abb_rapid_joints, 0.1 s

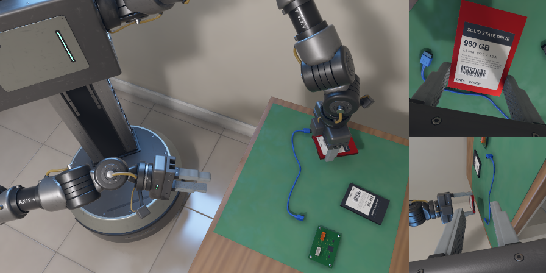R joints 58 -3 -77 90 -16 -28 -39, 503 282 912, 34 90 -27, 9 -31 -95, 34. L joints -48 135 -1 85 -33 30 22, 493 613 862, 2 4 -100, 98 -18 1, 69. Torso joints 643. Camera 849 222 1674, -52 12 -85, 33 94 -7
T_ROB_R: MoveAbsJ [58.1,-2.9,-77.0,90.0,-16.1,-28.3,-39.3], vmax, fine, tool0;
T_ROB_R: g_MoveTo 34.0;
T_ROB_L: MoveAbsJ [-48.0,134.6,-1.0,84.7,-33.5,30.1,22.3], vmax, fine, tool0;
T_ROB_L: g_MoveTo 69.0;
Set_torso [643.4];

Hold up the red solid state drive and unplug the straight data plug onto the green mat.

T_ROB_L: MoveAbsJ [-49.1,133.9,-4.7,83.6,-30.1,27.7,11.8], vmax, fine, tool0;
T_ROB_L: g_MoveTo 51.8;
